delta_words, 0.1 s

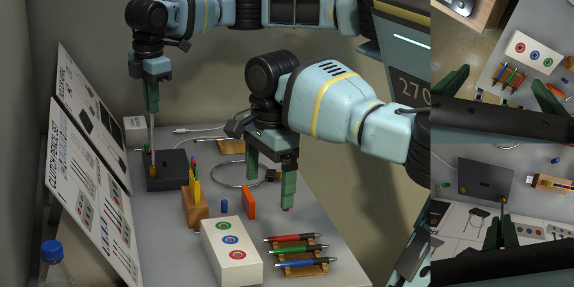R -143 585 1511, 2 100 1, 57 0 -82, 7. L 94 584 1118, 0 100 0, -45 0 90, 110. Base. Camera 795, 0 41 91, 100 0 0

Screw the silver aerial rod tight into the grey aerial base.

R up 1 cw 6 close 1 L right 0 B500500500
